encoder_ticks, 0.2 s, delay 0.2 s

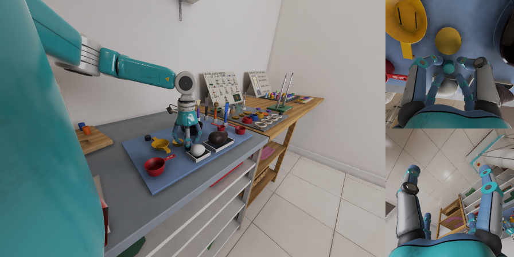R joints 88 88 -62 104 -70 103 130, 410 -389 353, 0 0 -100, 1 100 0, 126, tips 0 -73 123, 72 0 123, 0 72 123, -72 0 123. L joints 36 75 -50 107 -105 77 94, 396 412 39, -1 0 -100, 56 83 -1, 39, tips 0 26 123, 26 0 123, 0 -26 123, -26 0 123. Torso joints 427. Base. Head 50 25. Camera 136 70 293, 58 69 -42, 76 -64 0
3046,3044,1343,3237,1248,3225,3532,126,0,-73,123,72,0,123,0,72,123,-72,0,123,2452,2900,1484,3265,857,2926,3118,39,0,26,123,26,0,123,0,-26,123,-26,0,123,427,0,0,2048,2615,2333

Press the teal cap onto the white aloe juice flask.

3046,3044,1343,3237,1248,3225,3531,126,0,-73,123,72,0,123,0,72,123,-72,0,123,2441,2885,1475,3251,839,2911,3116,40,0,26,123,27,0,123,0,-27,124,-27,0,123,427,0,0,2048,2615,2333
